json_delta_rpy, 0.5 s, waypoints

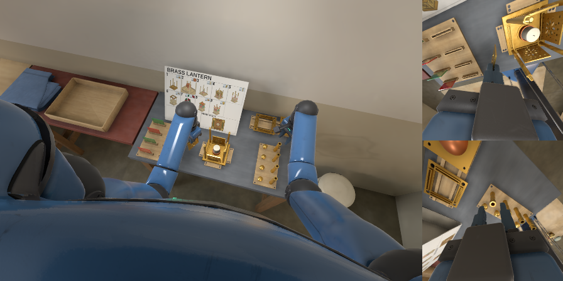R 576 -214 143, 0 0 -100, -71 -71 0, 34. L 456 207 147, -1 0 -100, -48 -88 0, 2. Base. Camera 91 16 940, 43 12 -89, 26 -97 0

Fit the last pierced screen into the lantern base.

{"right": {"position": {"x": -0.1, "y": -0.1, "z": 0.0}}, "left": {"position": {"x": 14.6, "y": -51.7, "z": -11.7}, "rotation": {"roll": -0.1, "pitch": -0.3, "yaw": 21.5}, "grip": 0.00}, "base": {"forward": -0.2, "left": 0.0, "turn_left": 0.0}}
